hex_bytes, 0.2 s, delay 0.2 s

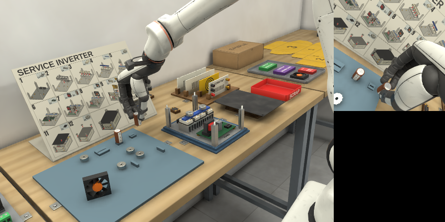R -128 427 923, 0 100 0, -70 0 71, 11, tips 21 47 176, 34 80 178, 8 79 177, -14 58 85, -30 58 77. Base. Camera 512, -3 42 91, 100 7 0

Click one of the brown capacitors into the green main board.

61F6197767E4812800FFF80D8587DA8007D97E77FD7DC7E97F28117ED7FD8067F1800800800
